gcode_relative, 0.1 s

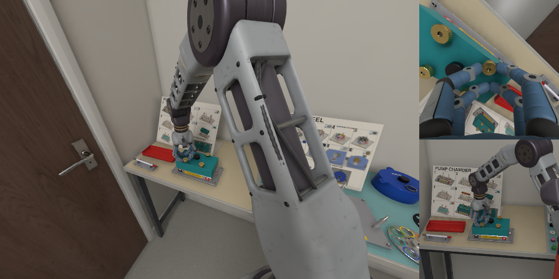R 838 110 100, 1 0 -100, 1 100 0, 20, tips 18 -18 146, 18 18 146, -18 6 142, -18 -7 142. Base. Head -18 33. Camera 297 162 541, 80 -26 -54, -31 -95 0

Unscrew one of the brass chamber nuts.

G91 G1 X-1.2 Y3.4 Z-0.2 A0.0 B0.0 C11.9 S4.1
